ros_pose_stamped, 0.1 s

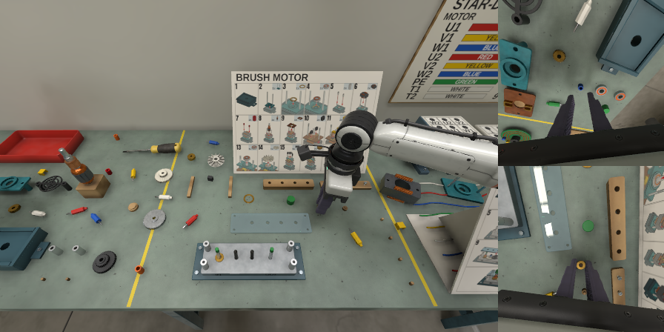R 461 -199 20, 0 0 -100, 97 -26 0, 18. L 394 712 57, -19 32 -93, -86 -50 0, 29. Base. Head 0 48. Camera 149 0 530, 67 0 -74, 0 -100 0
right_pose: {position: {x: 0.4615, y: -0.1992, z: 0.0202}, orientation: {x: 0.794, y: 0.608, z: 0.000, w: 0.001}}
right_gripper: {position: 0.0184}
left_pose: {position: {x: 0.3939, y: 0.7125, z: 0.0573}, orientation: {x: -0.851, y: 0.489, z: 0.167, w: 0.094}}
left_gripper: {position: 0.0295}
base: {forward: 0.0000, left: 0.0000, turn_left: 0.000}
head: {pan: 0.000, tilt: 0.839}

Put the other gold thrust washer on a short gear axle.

right_pose: {position: {x: 0.4615, y: -0.1982, z: 0.0342}, orientation: {x: 0.794, y: 0.608, z: 0.000, w: 0.001}}
right_gripper: {position: 0.0005}
base: {forward: -0.0002, left: 0.0000, turn_left: 0.000}
